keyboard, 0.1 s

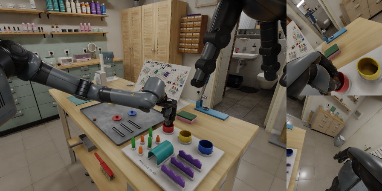R 133 55 202, 0 100 -1, 99 0 12, 96, tips 17 -13 122, 29 106 123, 6 107 125, -18 107 121. L 117 387 621, 0 100 -1, -62 0 -78, 9, tips 16 -34 124, 24 -58 125, 6 -60 125, -13 -41 59. Camera 1319, -1 38 93, 100 1 0

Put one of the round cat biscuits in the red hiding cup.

L> f1 x9 thumb 0 3 1 index 0 -2 1 middle 0 -1 0 ring 0 -1 -1
